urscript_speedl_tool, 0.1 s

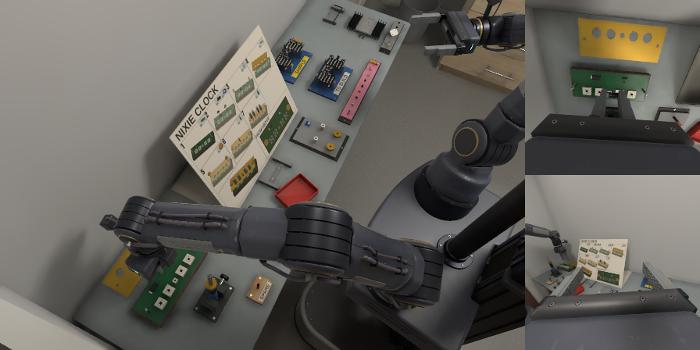R 432 648 813, -100 7 -6, -6 5 100, 110. L -175 858 285, 1 100 0, 46 0 89, 19. Camera 1759, 5 86 52, 100 -5 0

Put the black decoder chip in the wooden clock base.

speedl(in_tool([0.000, 0.000, 0.000, 0.00, 0.00, 0.00]), a=5) # right
rq_move(0) # right
speedl(in_tool([0.020, -0.096, 0.119, 0.00, 0.00, 0.00]), a=5) # left
rq_move(255) # left
